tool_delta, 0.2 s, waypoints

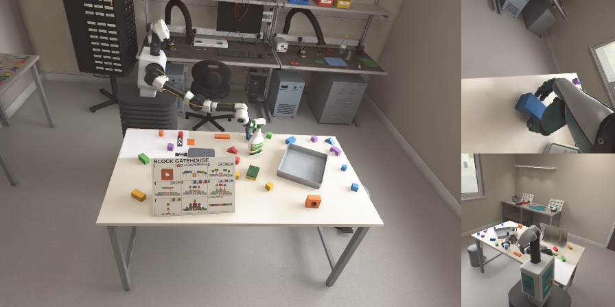R 270 1231 1686, 18 96 -19, 72 0 70, 51, tips 15 14 124, 24 80 125, 6 80 125, -10 40 66, -21 39 60. Base. Camera 1256, 6 63 77, 100 -10 0

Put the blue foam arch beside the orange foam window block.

R500500500500500500490t500505500i500495500m500495500r500500500l500500500
